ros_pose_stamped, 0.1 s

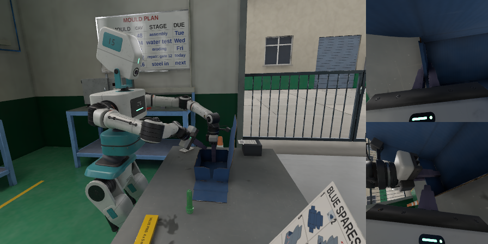R 497 94 95, 55 57 -61, -43 -44 -79, 0. L 556 101 15, 1 1 -100, 0 -100 -1, 9. Base. Camera 610 -1092 544, -19 95 -23, 98 19 -4
right_pose: {position: {x: 0.4967, y: 0.0942, z: 0.0948}, orientation: {x: -0.833, y: 0.337, z: -0.163, w: 0.408}}
right_gripper: {position: 0.0000}
left_pose: {position: {x: 0.5556, y: 0.1011, z: 0.0152}, orientation: {x: -1.000, y: 0.001, z: -0.007, w: 0.004}}
left_gripper: {position: 0.0095}
base: {forward: 0.0000, left: 0.0000, turn_left: 0.000}

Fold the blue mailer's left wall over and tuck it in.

right_pose: {position: {x: 0.4969, y: 0.0888, z: 0.0623}, orientation: {x: -0.840, y: 0.344, z: -0.155, w: 0.389}}
right_gripper: {position: 0.0034}
left_pose: {position: {x: 0.5557, y: 0.1010, z: 0.0132}, orientation: {x: -1.000, y: 0.001, z: -0.004, w: 0.007}}
left_gripper: {position: 0.0065}
base: {forward: 0.0001, left: 0.0001, turn_left: 0.000}
